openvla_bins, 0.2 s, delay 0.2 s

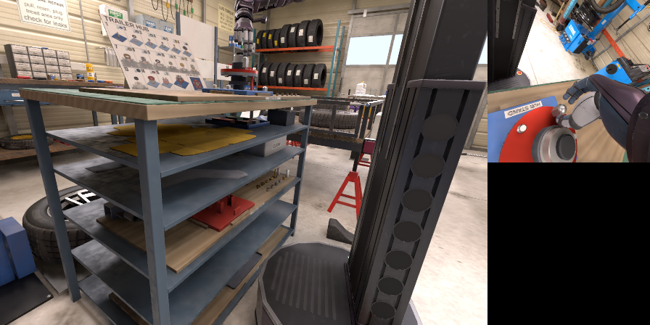R 10 -382 800, -5 95 31, 5 31 -95, 30, tips 13 18 105, 20 61 105, 5 61 105, -8 34 56, -18 32 50. Base. Camera 891, 5 -95 -30

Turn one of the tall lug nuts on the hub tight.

128 120 125 128 128 128 96 128 128 128 128 128 128 128 128 128 128 128 128 128 128 128 128 128 128
